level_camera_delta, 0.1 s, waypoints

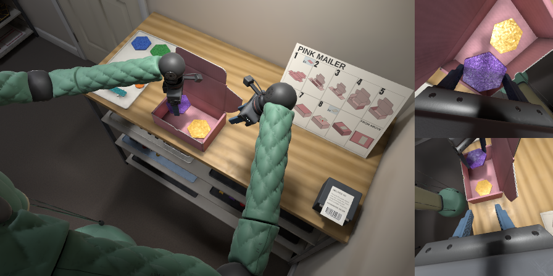R 86 867 569, -50 82 28, 56 6 83, 50. L -128 980 700, 0 100 0, -8 0 -100, 86. Base. Camera 1095, -1 87 48, 100 2 0

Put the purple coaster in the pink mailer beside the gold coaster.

R501500499 L499507499500499500492 B500500500
